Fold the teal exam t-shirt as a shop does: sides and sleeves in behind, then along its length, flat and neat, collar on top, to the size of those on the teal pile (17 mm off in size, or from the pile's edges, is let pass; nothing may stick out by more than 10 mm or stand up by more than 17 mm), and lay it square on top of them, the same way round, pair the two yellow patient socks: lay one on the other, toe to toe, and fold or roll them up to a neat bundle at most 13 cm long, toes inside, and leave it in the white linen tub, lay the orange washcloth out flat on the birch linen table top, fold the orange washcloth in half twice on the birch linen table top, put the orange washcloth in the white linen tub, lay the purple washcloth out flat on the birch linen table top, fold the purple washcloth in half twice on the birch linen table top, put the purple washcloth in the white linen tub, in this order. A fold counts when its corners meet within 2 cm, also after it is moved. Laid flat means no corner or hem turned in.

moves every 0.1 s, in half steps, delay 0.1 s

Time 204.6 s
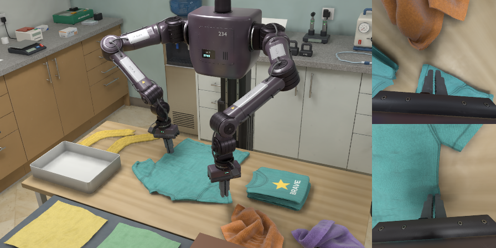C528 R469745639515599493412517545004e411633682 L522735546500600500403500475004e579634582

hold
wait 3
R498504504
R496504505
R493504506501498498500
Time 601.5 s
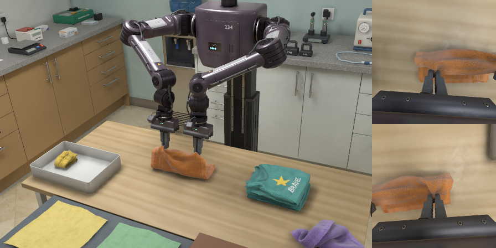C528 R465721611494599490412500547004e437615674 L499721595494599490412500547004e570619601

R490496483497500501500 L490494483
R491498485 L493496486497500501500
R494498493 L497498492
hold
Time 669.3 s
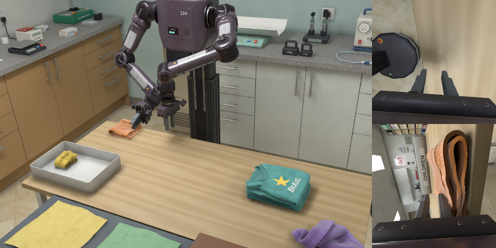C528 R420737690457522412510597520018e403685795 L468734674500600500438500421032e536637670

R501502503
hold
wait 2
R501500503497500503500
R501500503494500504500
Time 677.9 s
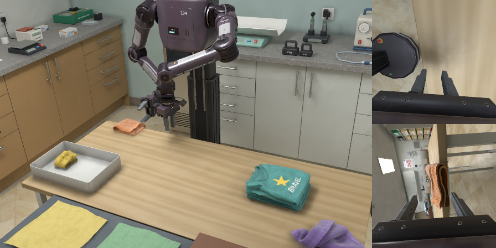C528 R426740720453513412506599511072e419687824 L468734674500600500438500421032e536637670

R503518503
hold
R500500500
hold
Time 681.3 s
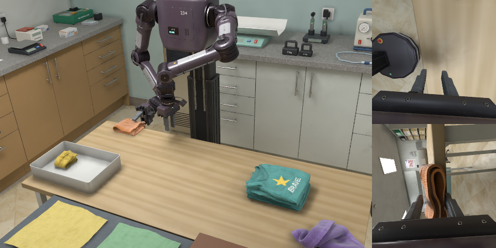C528 R420744708453511413505599510047e423690817 L468734674500600500438500421032e536637670

hold
R501500503500500500495
hold
R502498501500500500495
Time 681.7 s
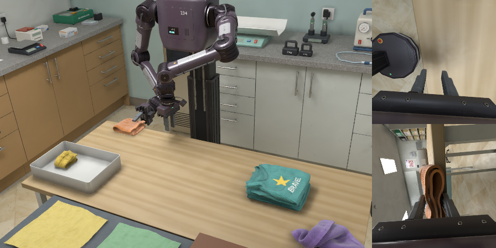C528 R420745708453510412505599509037e423690817 L468734674500600500438500421032e536637670

hold
R500498500500500500495
hold
R501500503500500500495
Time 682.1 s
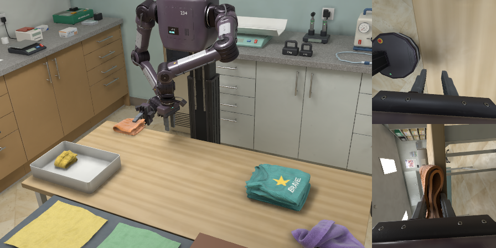C528 R420744708453511413505599509027e423690817 L468734674500600500438500421032e536637670

R501500503
R501500503500500500495
hold
R502498501500500500495
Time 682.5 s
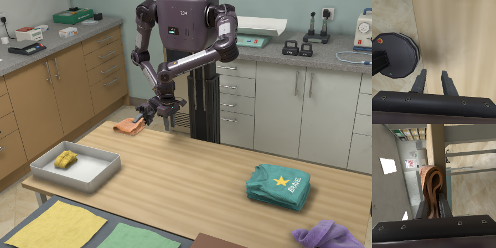C528 R420745708453511413505599509019e423690817 L468734674500600500438500421032e536637670

hold
R501500503500500500495
hold
R501500503500500500495
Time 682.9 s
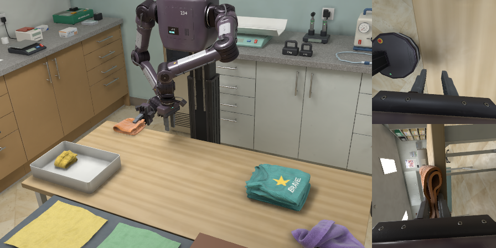C528 R420744708453511413505599509015e423690817 L468734674500600500438500421032e536637670

hold
R500498500500500500495
hold
R501500503500500500504
R502500505
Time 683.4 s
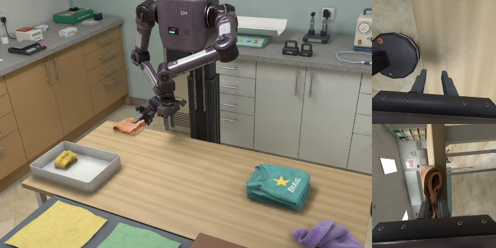C528 R420744708453510413505599509014e423690817 L468734674500600500438500421032e536637671

hold
R503500503
R503500503
hold
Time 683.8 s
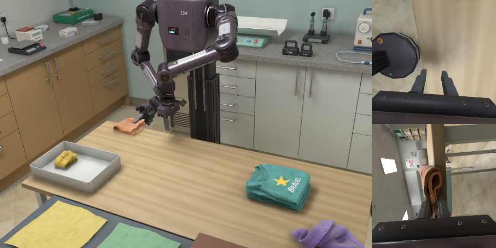C528 R420744708453510412505599509013e423690817 L468734674500600500438500421032e536637671

hold
hold
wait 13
R500488500506500496500
R499474497511500494500
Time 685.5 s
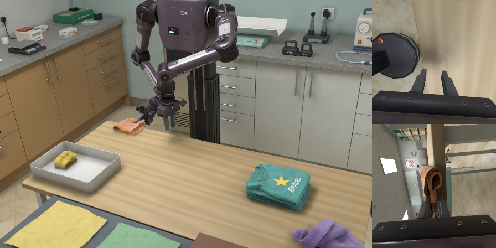C528 R420744708453511413505599510013e423690817 L468734674500600500438500421032e536637671

R499466493515500491500
R498462490517500492500
R499458488519498491500
R497456486520498489500
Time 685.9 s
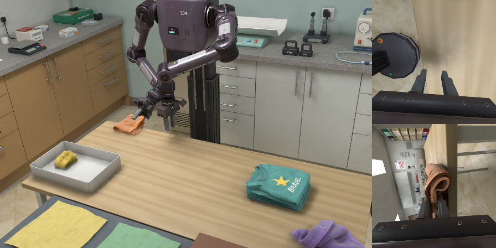C528 R420737707454525415511597522013e417687821 L468734675500600500438500421032e536637670

R498454484520500489500
R498452480520500489500
R496450474523500488500
R495448472523500486500e482502470
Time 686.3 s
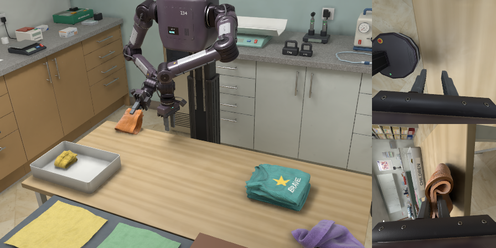C528 R419727702457542420520591537013e411684822 L468734674500600500438500421032e536637670

R497450468523500486500
R494452465525500487500
R494456465525500487500
R496458465523500488504
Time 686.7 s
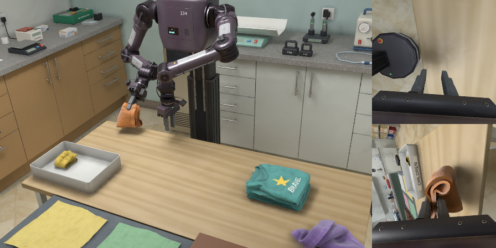C528 R417716694462560430528580553011e408686814 L468734674500600500438500421032e536637670

R494462463520500489500
R494466458517500490500
R494470458517500492500
R495474456517500492500
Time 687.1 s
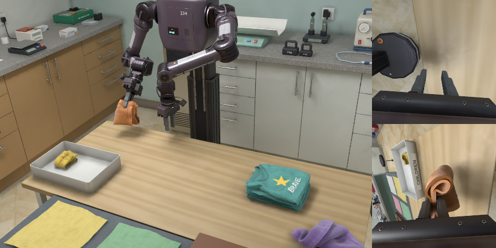C528 R415708685468572439534569564011e411689802 L468734674500600500438500421032e536637670

R495476456515500491500
R494478458514500493500
R495480461512500492500
R495484461511500494500
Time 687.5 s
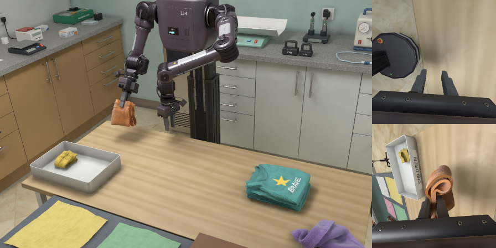C528 R414703675472580448537559571011e417691788 L468734674500600500438500421032e536637670

R497488466509500495500
R497490472509500495500
R497494486
R499496497
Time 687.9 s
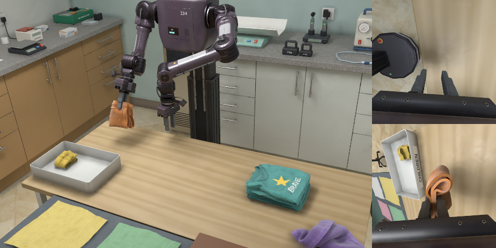C528 R413701668475585453540553575011e421690776 L468734674500600500438500421032e536637670

hold
hold
R501498503
hold
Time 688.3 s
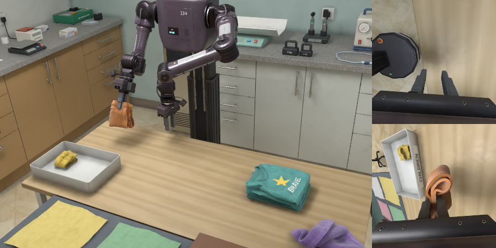C528 R413701668475585453540553575011e422690775 L468734675500600500438500421032e536637670

hold
B504500500
B511501500
B520501500
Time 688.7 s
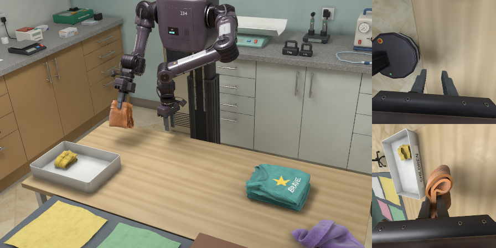C528 R412701667475585453540553575011e421689775 L468734674500600500438500421032e536637670

B528501500
B535502500
B540502500
B543502501
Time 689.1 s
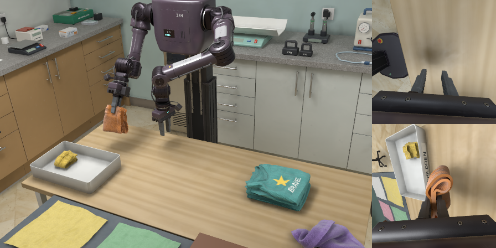C528 R406701655475585453540553575011e417689764 L462734661500600500438500421032e531637660

B545502501
B545502500
B543502500
B538502500
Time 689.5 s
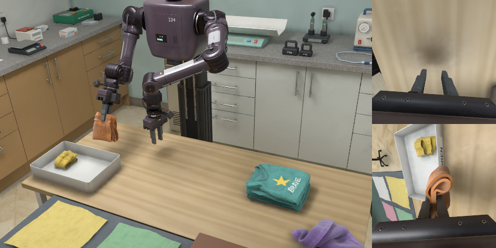C528 R398701637475585453540553575011e408689746 L453734643500600500438500421032e522637642

B533502500
B527501500
B520501501
B510501501
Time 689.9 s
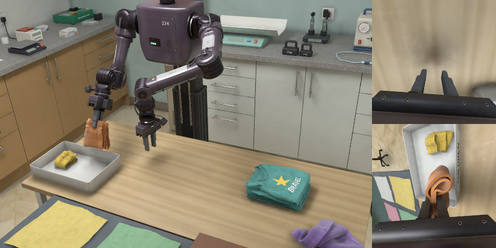C528 R392701624475585453540553575011e401689733 L447734631500600500438500421032e516637628

hold
hold
hold
hold
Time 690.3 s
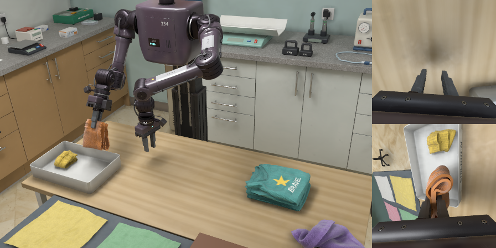C528 R392701623475585453539553575011e400689730 L447734630500600500438500421032e515637626

hold
hold
hold
hold
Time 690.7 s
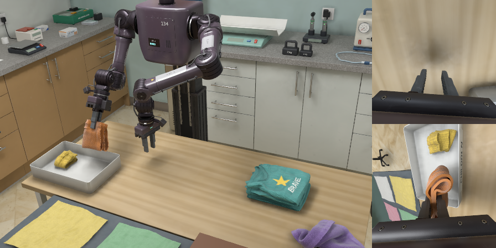C528 R392701622475585453539553575011e400689730 L447734629500600500438500421032e515637626

hold
hold
hold
hold
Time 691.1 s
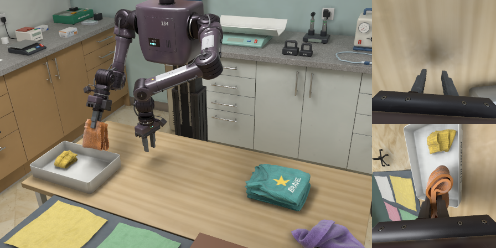C528 R392701623475585453539553575011e400689730 L447734630500600500438500421032e515637626

hold
hold
hold
hold
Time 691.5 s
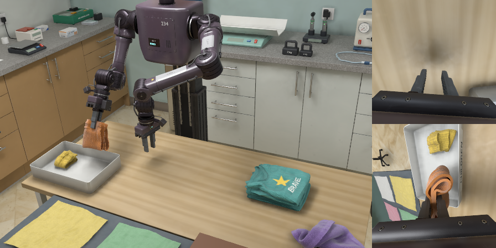C528 R392701623475585453539553575011e400689730 L447734630500600500438500421032e515637626

hold
hold
R496498494
R492498483
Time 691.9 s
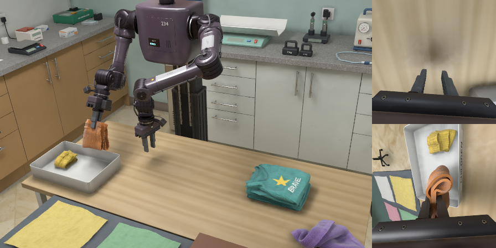C528 R392701622475585453539553575011e400689730 L447734630500600500438500421032e515637626

R488498477500500500500
R486498477
R486500477
R486500477498500499500
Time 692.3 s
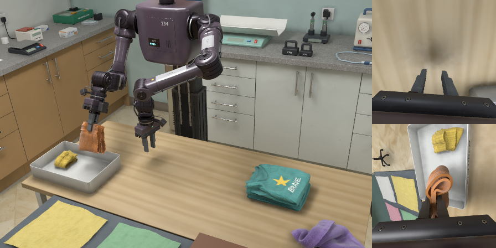C528 R389701617475585453539553575011e402689726 L447734630500600500438500421032e515637626

R484500476497500501500
R483502473
R482502470
R484504471
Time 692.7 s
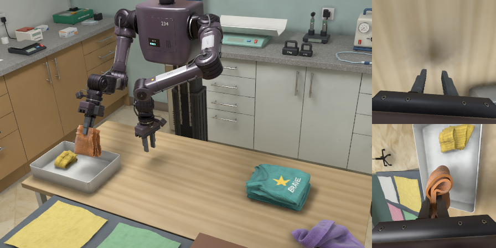C528 R385702611475584452539554574011e404687722 L447734630500600500438500421032e515637626

R484504471497502501500
R485506474
R483506473
R483508473
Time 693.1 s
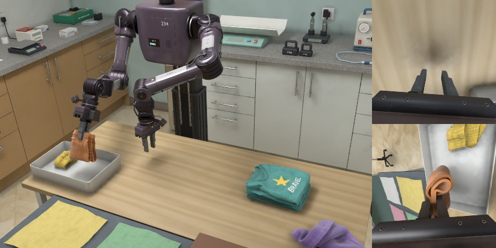C528 R381704604474583452539555574011e406685716 L447734630500600500438500421032e515637626

R484510471
R483514473
R483520473497500501500
R483528473
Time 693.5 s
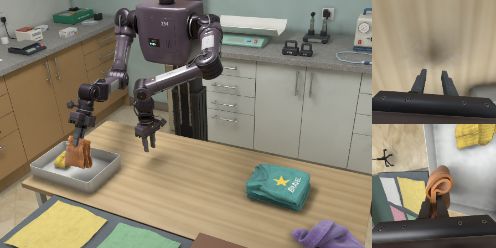C528 R378707597474583451539555573011e407682711 L447734630500600500438500421032e515637626

R486534477500500500500
R491538481
R494538489
R498538499
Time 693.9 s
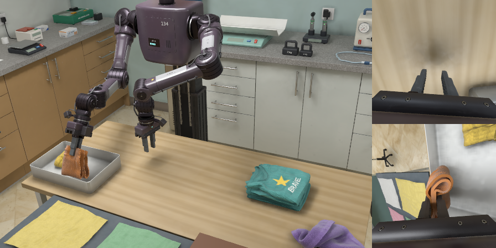C528 R375715591474583451539556573011e408679707 L447734630500600500438500421032e515637626

R503538508e512502499
R506538516e512506503
R508534521503500499500e508506508
R509528524
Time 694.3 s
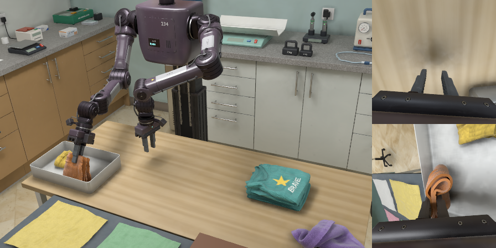C528 R376724593474583451539556573011e410680708 L447734630500600500438500421032e515637626

R514526528503500497500
R514524532505500498500
R514522532506500496500
R515522531509500495500
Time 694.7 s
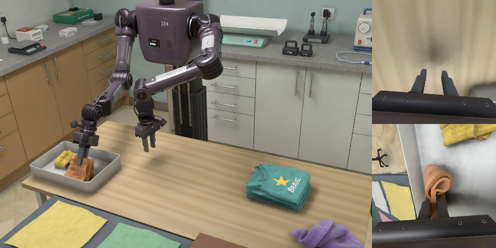C528 R378730598475585453540553575011e411683712 L447734630500600500438500421032e515637626

R514520528509500495500
R514520528509500495500
R514518528509500495500
R512516527511500496500
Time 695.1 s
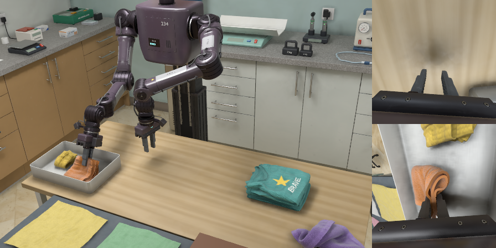C528 R382735604478588458542547578011e412686715 L447734630500600500438500421032e515637626

R510516526511500494500
R509514524509500493500
R511512520509500495500
R510510517508500497500
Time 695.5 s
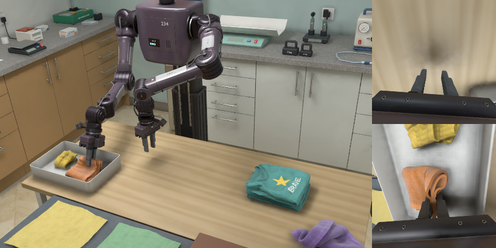C528 R384738609481592465543540581011e413687717 L447734630500600500438500421032e515637626

R505506513
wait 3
R501498503
hold
R500494504495502502500
